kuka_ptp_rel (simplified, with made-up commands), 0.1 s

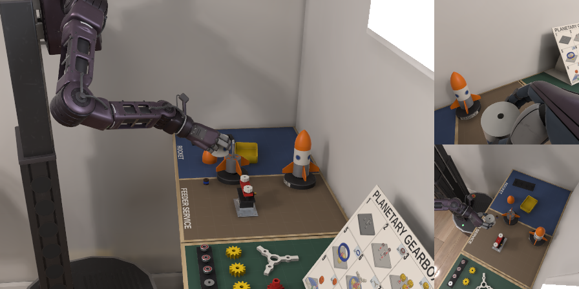R joints -33 50 0 116 -11 -36 128, 391 -340 190, 62 40 -68, 54 -84 0, 44, tips 12 10 105, 20 66 105, 5 67 105, -9 35 47, -18 35 43. Torso joints 858. Base. Camera -129 -1662 873, 32 84 -44, 93 -36 1

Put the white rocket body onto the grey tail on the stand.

PTP_REL {A1 5.94, A2 2.28, A3 -5.80, A4 -1.88, A5 3.09, A6 2.58, A7 -2.97}
GRIP(29.6)
